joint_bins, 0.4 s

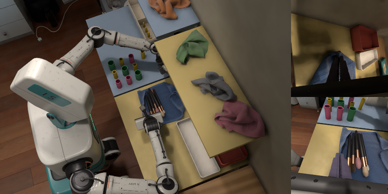R joints 77 26 -103 106 76 -36 -5, 388 95 19, 4 65 -76, 100 -5 1, 4. L joints 78 43 -95 71 -53 47 -168, 605 146 50, 22 -67 -70, 1 -72 69, 4. Torso joints 302. Base. Camera 267 -600 1515, 9 46 -88, 93 -35 -9

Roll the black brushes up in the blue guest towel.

128 128 129 125 135 128 122 0 128 128 128 128 128 128 128 0 128 128 128 128
